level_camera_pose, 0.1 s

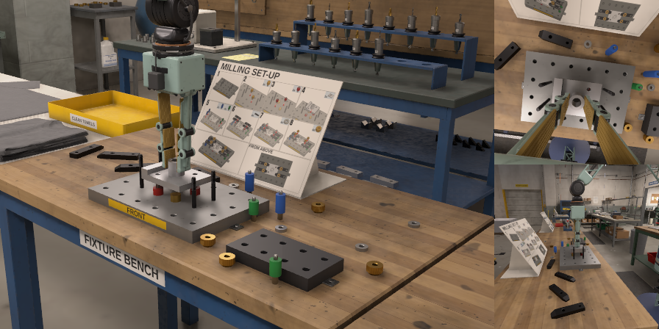R -157 472 1444, 0 100 0, 74 0 -68, 37. Camera 1436, 0 32 95, 100 -1 0
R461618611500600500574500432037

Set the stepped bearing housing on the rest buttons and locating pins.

R461620611500600500574500433001
